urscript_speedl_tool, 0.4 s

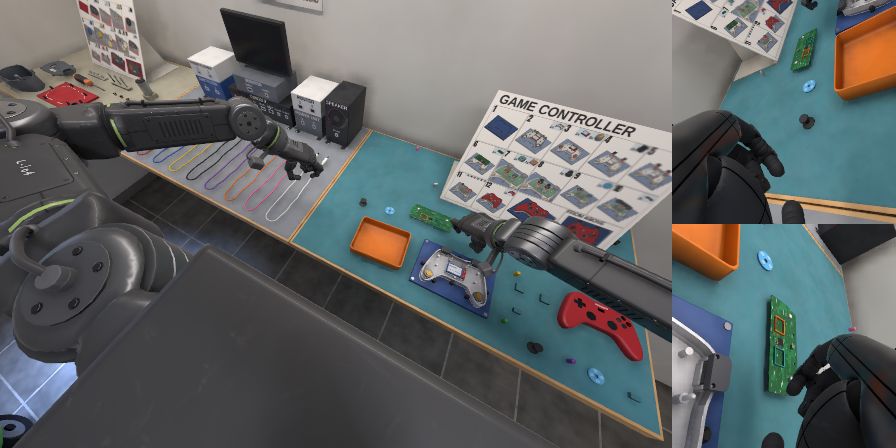R 331 514 266, 27 96 10, -45 4 89, 20, tips 13 17 91, 14 62 91, 5 36 62, -9 34 55, -18 33 50. L -80 442 407, 0 100 0, -98 0 -19, 12, tips 14 -22 90, 14 -57 92, 6 -37 63, -9 -34 56, -18 -33 50. Base. Head 29 59. Camera 565, 0 86 52, 100 0 0

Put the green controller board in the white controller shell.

speedl(in_tool([0.023, 0.130, -0.004, 0.12, 0.36, 1.23]), a=5) # right
rq_move(191) # right
set_thumb([0.000, 0.000, 0.000]) # right
set_index([0.000, 0.000, 0.000]) # right
set_middle([0.000, 0.000, 0.000]) # right
set_ring([0.000, 0.000, 0.000]) # right
set_little([0.000, 0.000, 0.000]) # right
speedl(in_tool([-0.001, 0.001, 0.000, 0.00, 0.00, 0.00]), a=5) # left
rq_move(216) # left
set_thumb([0.000, 0.000, 0.000]) # left
set_index([0.000, 0.000, 0.000]) # left
set_middle([0.000, 0.000, 0.000]) # left
set_ring([0.000, 0.000, 0.000]) # left
set_little([0.000, 0.000, 0.000]) # left
set_base([0.000, 0.000, 0.000])
set_head([0.00, 0.00])
